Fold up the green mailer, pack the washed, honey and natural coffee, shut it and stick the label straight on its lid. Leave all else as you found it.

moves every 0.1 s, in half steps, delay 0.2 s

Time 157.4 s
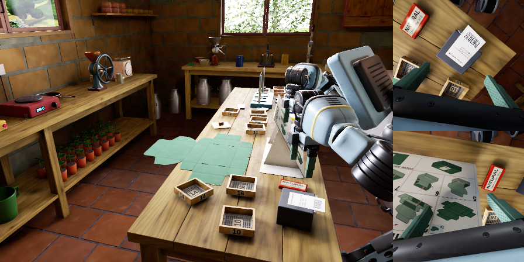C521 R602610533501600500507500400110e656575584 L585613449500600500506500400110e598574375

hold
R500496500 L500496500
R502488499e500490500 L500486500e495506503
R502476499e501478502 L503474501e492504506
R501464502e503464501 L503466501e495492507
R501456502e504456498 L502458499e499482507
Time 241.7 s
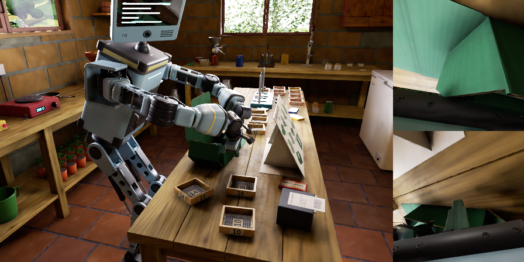C521 R544649539519590540463544418000e466577483 L535660604457588519461501408003e520588655

R459506411510500497500
R449506422511500495500
R434506443511500495500
R422506482
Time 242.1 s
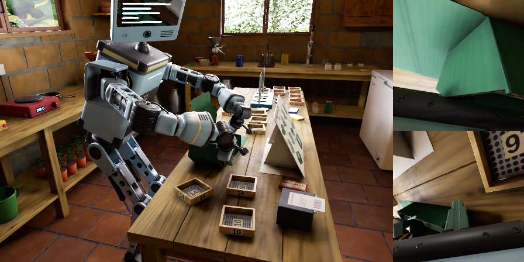C521 R535649521521586546464551422000e451578472 L535660604457588519461501408003e520588655

R418506520504498498500
R422508536
R429508537503500501500
R444506532503500501500e465490488
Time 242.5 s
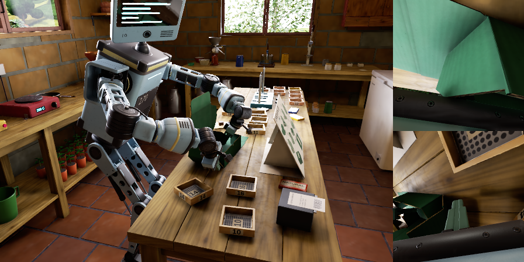C521 R517650519524583551466556424000e435577465 L535660604457588519461501408003e520588655

R461504521503500501500e479492493
R482504509
hold
hold
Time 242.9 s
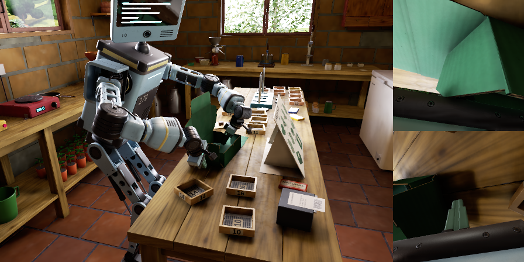C521 R506651525524582552466557425000e430576463 L535660604457588519461501408003e520588655

hold
hold
R501490520502500504500 L497518499501500506490
R500478540504500509500
R508468545507498510500
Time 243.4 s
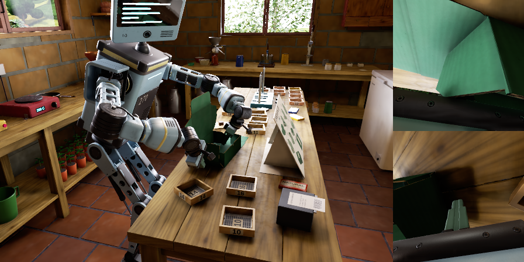C521 R506651525523582552466557425000e430576464 L535660604456588519461501408003e520588655

R517466540511494508515 L496518502504498505500
R521474534512492505500
R519484531511494504535
R518494529511496499500
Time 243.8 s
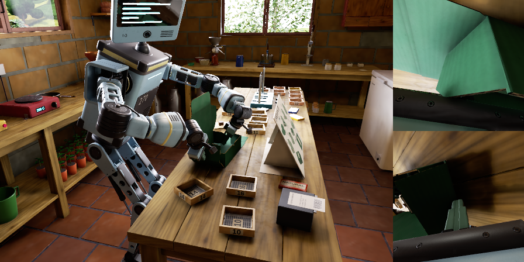C521 R507644535517580557464559428006e436576465 L535660604456588518461500408002e520588655

R516500528513498496527
R518500532512500497500
R521498534504500498519
R520502537493500503500e545490518
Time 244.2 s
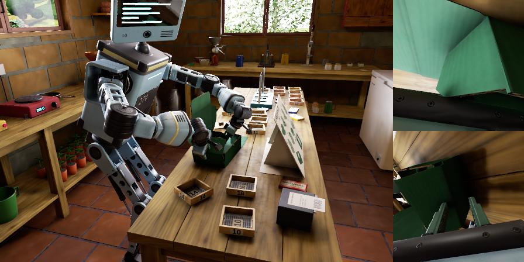C521 R510643541516575564467565432055e440578467 L535660604456588518461500408002e520588655

R521510539482500509497
R524512540475500512500
R521514539474500515497
R510514526474500515500
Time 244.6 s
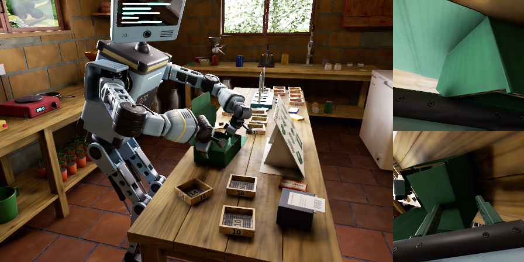C521 R514643549513580558465559427065e451575472 L535660604456588518461500408002e520588655

R499514512473500518496
R496516506476496523500
R498520505479494530493
R498526501480494532500
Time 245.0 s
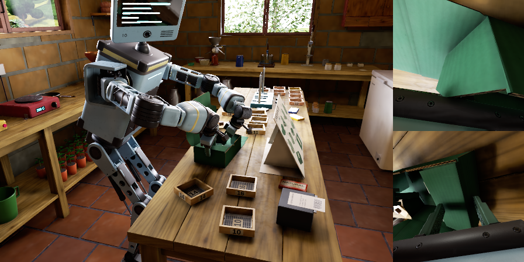C521 R516645553503591541459538417059e463571480 L535660604456588518461500408002e520588655

R499528503482494531490
R495530498484496532490
R492530502489496532490
R488526497492498533490
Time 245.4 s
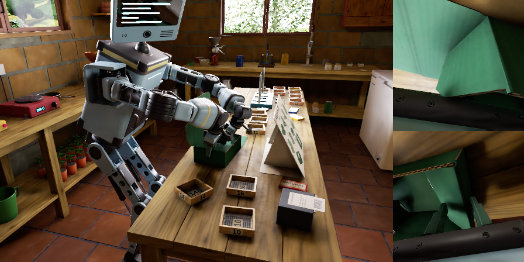C521 R515649552480595524456513411043e474572491 L535660604456588518461500408002e520588655

R484522499493500532490
R482522495497500530500
R482524500501500529494
R483528497500502527500
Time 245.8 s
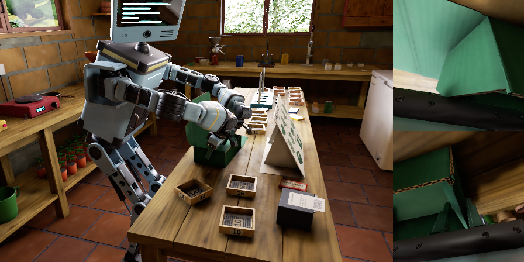C521 R512653550458589517456496410025e479576499 L535660604456588518461500408002e520588655

R488526499498502523490
R492522497498500514490
R495520503499500507493
R496520502499500507493
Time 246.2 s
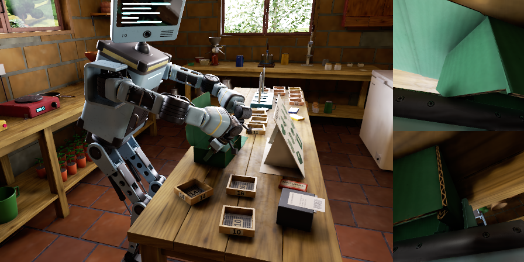C521 R510655549445582518455489411014e480580502 L535660604456588518461500408002e520588655

R496520500495498509494
R496520500492498511495
R496520500490498512495
R496520500488498512495
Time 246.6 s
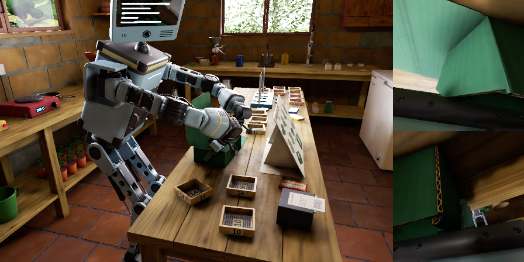C521 R510656549447582522455494411009e479580501 L535660604456588518461500408002e520588655

hold
R496520500486498513508 L496518502504498505523
R496526500
R496532500489498510508
